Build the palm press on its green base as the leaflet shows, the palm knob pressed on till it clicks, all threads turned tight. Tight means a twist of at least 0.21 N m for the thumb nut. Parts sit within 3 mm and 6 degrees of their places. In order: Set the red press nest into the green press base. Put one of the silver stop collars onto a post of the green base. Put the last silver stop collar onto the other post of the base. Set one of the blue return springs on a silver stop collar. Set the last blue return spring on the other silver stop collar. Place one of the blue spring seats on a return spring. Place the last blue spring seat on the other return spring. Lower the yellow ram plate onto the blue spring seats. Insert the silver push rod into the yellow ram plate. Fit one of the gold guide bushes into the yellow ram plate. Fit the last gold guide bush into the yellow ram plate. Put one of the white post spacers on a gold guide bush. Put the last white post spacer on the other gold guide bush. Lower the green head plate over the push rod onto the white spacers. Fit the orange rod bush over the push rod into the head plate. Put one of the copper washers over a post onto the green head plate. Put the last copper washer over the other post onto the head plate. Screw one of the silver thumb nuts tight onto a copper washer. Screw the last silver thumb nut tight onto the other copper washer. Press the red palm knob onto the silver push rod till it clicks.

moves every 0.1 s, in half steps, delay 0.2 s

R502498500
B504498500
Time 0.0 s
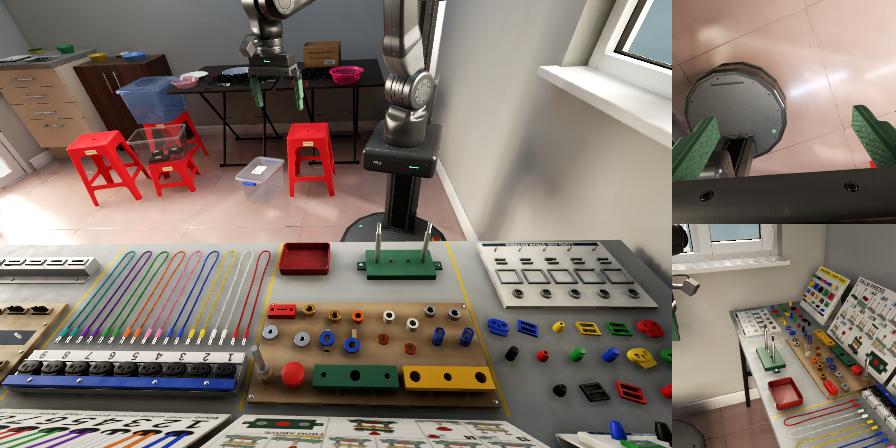C540 R458567455500600500405500533110e533469493

R502500502 B514494500
B527489500
B539484499
B548480499
B553478499
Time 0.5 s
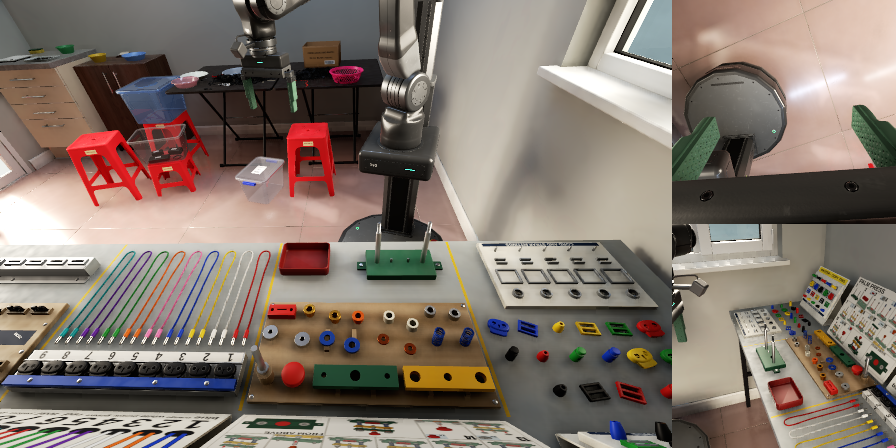C540 R453567450500600500405500533110e529469488

B555477500
B554477500
B549479499
B540483499
B528489500
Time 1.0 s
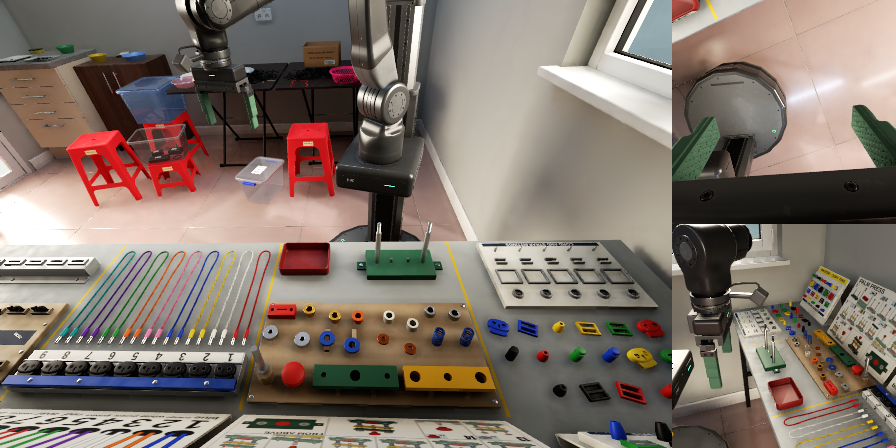C540 R431567426500600500406500533110e509469466

B515494500
hold
hold
hold
hold
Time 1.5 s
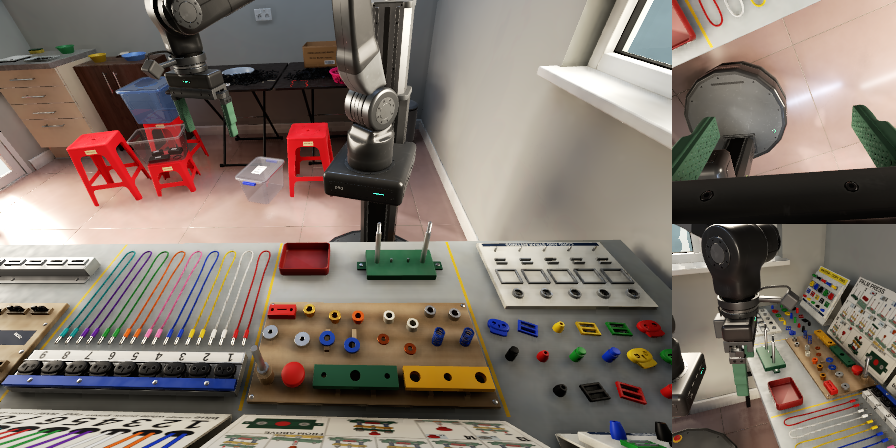C540 R424567418500600500406500533110e499469455

hold
hold
hold
R525500484500494500500
R550500466500486500500
R575500452500480500500
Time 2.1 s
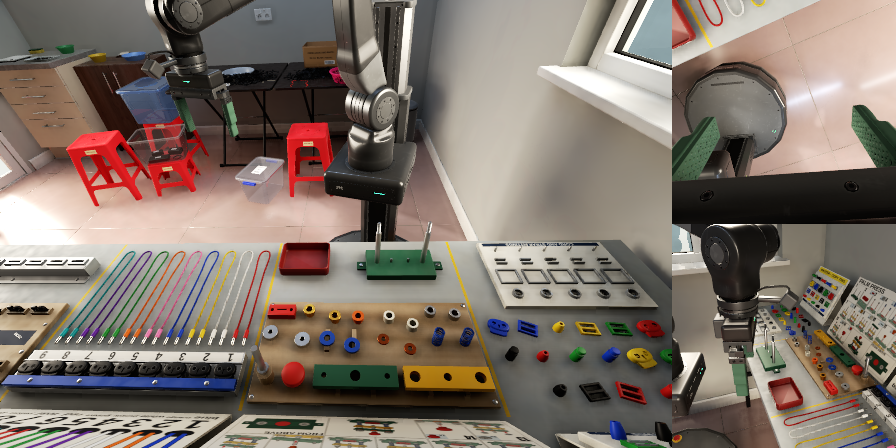C540 R424567418500600500406500533110e499469455

R588504445500478500500
R596506444500476500500
R598508445500474500500
R599512447498474500500
R600514451498476498500
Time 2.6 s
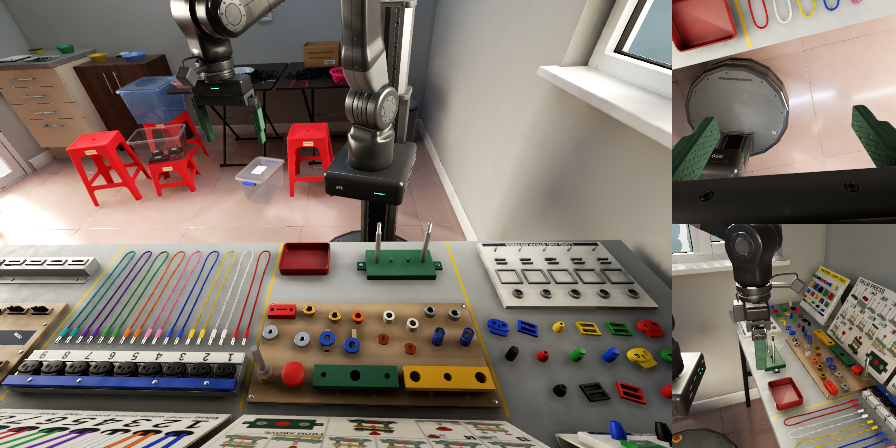C540 R443568405500600501401500516110e508468456

R601516455500476498500
R601518457500476498500
R601522459500476498500
R602524463500474498500
R603526465500474498500
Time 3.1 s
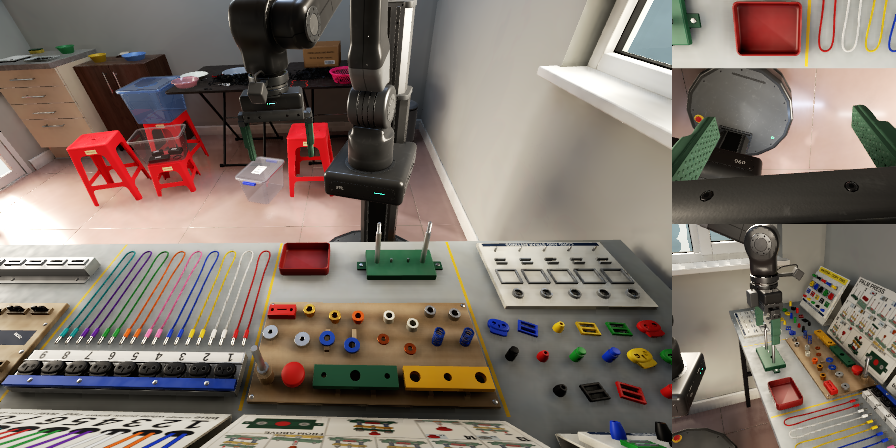C540 R470572392500600500400500492110e516467458

R604530469500476498500
R602532471498476498500
R603534473498476498500
R603536475500476500500
R602538479500476500500
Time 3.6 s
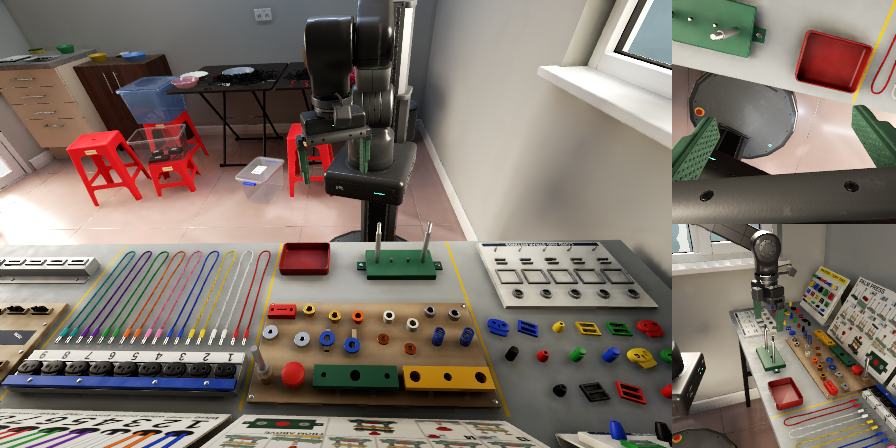C540 R498580383500600500405500470110e520467455

R597540483500476498500
R589538486500478498500
R565528490500484498500
R538516496500490498500
R516506498
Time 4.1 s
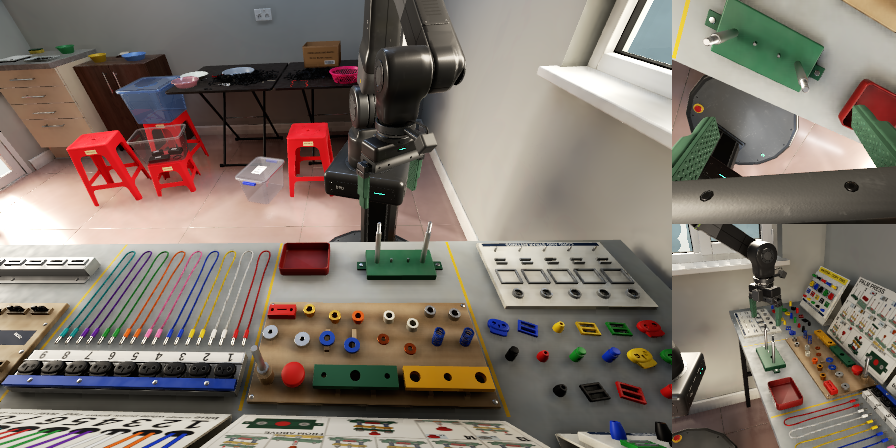C540 R524590378499600500414499449110e527469446

hold
hold
R498500500
hold
hold
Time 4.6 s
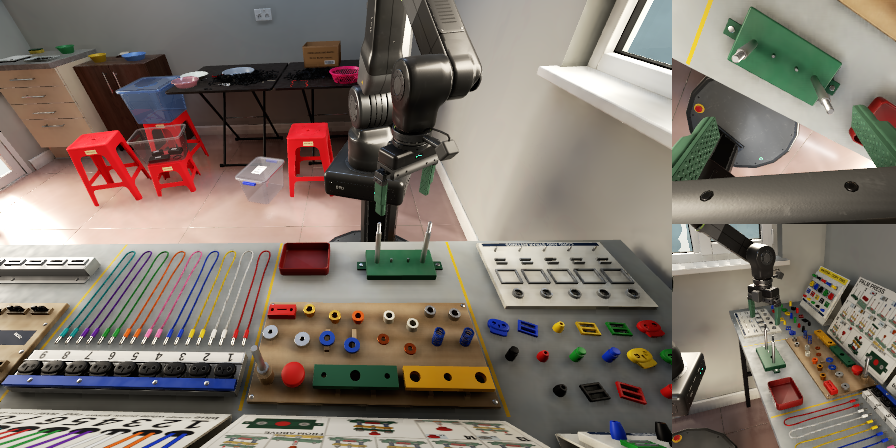C540 R530592377500600500416500446110e529470444

R475498487500490500500
R447498473500480500500
R428508461500474500500
R419520457500470500500
R416528455500468500500
